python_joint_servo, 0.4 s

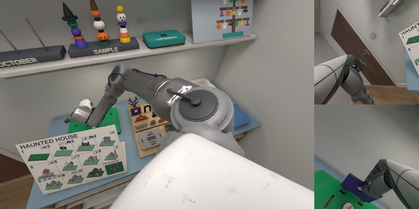R joints 70 36 -114 72 23 -68 135, 799 -285 918, 31 -24 -92, 73 -56 40, 0, tips 17 43 134, 18 58 135, 7 48 68, -12 47 60. L joints -11 52 -20 133 -7 -50 57, 520 355 1042, 46 0 -89, -89 0 -46, 104, tips 9 10 133, 25 -112 135, 6 -113 135, -11 -113 131. Torso joints 872. Base. Head -58 47. Camera 98 -66 1570, 36 -58 -73, -85 -53 0
right.servo_j([1.228, 0.622, -1.995, 1.252, 0.396, -1.189, 2.348])
right.gripper.move(0.000)
right.move_thumb(0.017, 0.043, 0.134)
right.move_index(0.018, 0.058, 0.135)
right.move_middle(0.007, 0.048, 0.068)
right.move_ring(-0.012, 0.047, 0.060)
left.servo_j([-0.185, 0.905, -0.341, 2.314, -0.129, -0.866, 0.999])
left.gripper.move(0.104)
left.move_thumb(0.009, 0.010, 0.133)
left.move_index(0.025, -0.112, 0.135)
left.move_middle(0.006, -0.113, 0.135)
left.move_ring(-0.011, -0.113, 0.131)
torso.move(0.872)
base.move(0.000, 0.000, 0.000)
head.move(-1.014, 0.821)

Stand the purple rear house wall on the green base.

right.servo_j([1.225, 0.617, -1.993, 1.245, 0.401, -1.194, 2.348])
right.move_thumb(0.021, 0.074, 0.119)
right.move_index(0.024, 0.028, 0.119)
right.move_ring(-0.011, 0.046, 0.060)
